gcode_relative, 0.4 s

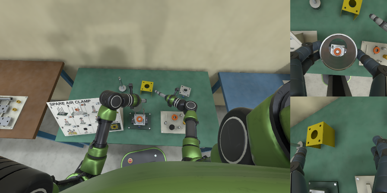R 507 -236 147, 73 11 -68, -25 -88 -41, 126, tips 0 -75 146, 12 74 147, -12 74 147. L 423 -15 297, 37 -12 -92, -20 -98 5, 62, tips 0 40 145, 12 -39 147, -12 -39 147. Base. Camera 94 -12 1001, 44 -8 -89, -19 -98 0

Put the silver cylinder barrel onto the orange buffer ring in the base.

T2 G91 G1 X-15.1 Y-5.6 Z-2.6 A1.4 B0.1 C-0.5 S47.3
